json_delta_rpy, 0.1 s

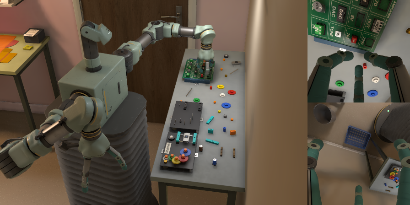R 285 -443 321, 0 0 -100, 0 100 0, 142, tips 0 -82 147, 71 41 147, -71 41 147. L 343 635 80, 0 1 -100, 54 84 1, 26, tips 0 21 147, 18 -10 147, -18 -10 147. Base. Camera 789 -1107 1164, -33 74 -59, 92 38 -4

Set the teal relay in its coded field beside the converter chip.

{"left": {"position": {"x": 8.8, "y": -23.5, "z": -0.4}, "rotation": {"roll": 0.1, "pitch": 0.0, "yaw": 3.0}}}
